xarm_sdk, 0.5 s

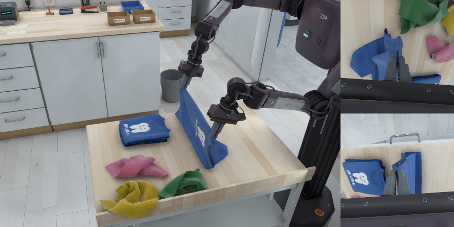R 636 -192 961, 33 0 -94, -94 0 -33, 4. L 636 195 961, 33 0 -94, 94 0 33, 4. Base. Camera 1058 1072 1713, -22 -79 -56, -97 26 2
right.set_servo_cartesian([636.1, -191.6, 961.5, -160.7, -0.2, -90.0])
right.set_gripper_position(34)
left.set_servo_cartesian([635.5, 195.3, 961.0, 160.9, 0.1, 90.2])
left.set_gripper_position(33)
base.move(0.0, 0.0, 0.0)

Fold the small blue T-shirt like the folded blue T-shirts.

right.set_servo_cartesian([641.5, -191.4, 966.5, -160.0, -0.2, -90.1])
right.set_gripper_position(51)
left.set_servo_cartesian([641.0, 195.7, 965.8, 160.2, 0.0, 90.2])
left.set_gripper_position(0)
